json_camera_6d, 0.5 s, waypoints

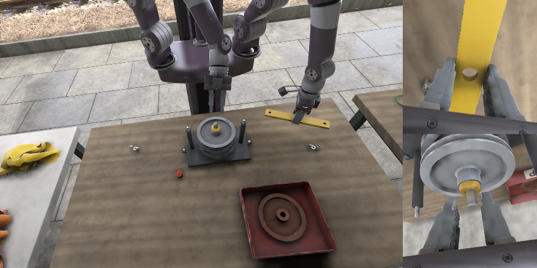R 58 -90 721, -3 97 25, 99 7 -14, 30. L 386 -69 784, 8 58 81, 35 -78 52, 36. Base. Camera 716, -8 -58 -81
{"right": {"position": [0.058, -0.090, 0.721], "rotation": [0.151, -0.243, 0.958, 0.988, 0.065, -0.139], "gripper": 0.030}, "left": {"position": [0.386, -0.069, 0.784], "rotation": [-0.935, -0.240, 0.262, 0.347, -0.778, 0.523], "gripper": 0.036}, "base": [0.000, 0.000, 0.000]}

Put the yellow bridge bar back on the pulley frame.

{"right": {"position": [0.012, -0.143, 0.669], "rotation": [-0.122, -0.352, 0.928, 0.990, -0.106, 0.090], "gripper": 0.030}, "left": {"position": [0.331, -0.099, 0.725], "rotation": [-0.964, -0.162, 0.208, 0.252, -0.800, 0.545], "gripper": 0.025}, "base": [0.000, 0.000, 0.000]}
